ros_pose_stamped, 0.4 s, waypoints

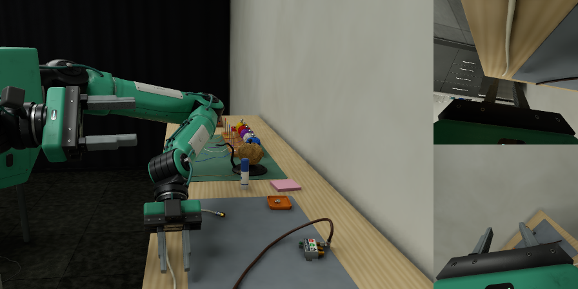R 497 122 319, 64 77 0, 55 -45 -70, 60. L 521 190 40, 56 -50 -66, 67 74 0, 31. Camera 991 -254 441, -62 74 -26, 77 64 0
right_pose: {position: {x: 0.4967, y: 0.1218, z: 0.3190}, orientation: {x: -0.705, y: -0.036, z: -0.479, w: 0.522}}
right_gripper: {position: 0.0597}
left_pose: {position: {x: 0.5214, y: 0.1896, z: 0.0398}, orientation: {x: 0.326, y: 0.851, z: -0.146, w: 0.385}}
left_gripper: {position: 0.0314}

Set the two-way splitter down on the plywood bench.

right_pose: {position: {x: 0.4968, y: 0.1216, z: 0.3190}, orientation: {x: -0.705, y: -0.036, z: -0.479, w: 0.522}}
left_pose: {position: {x: 0.5219, y: 0.1867, z: 0.0266}, orientation: {x: 0.327, y: 0.852, z: -0.146, w: 0.383}}
left_gripper: {position: 0.0254}
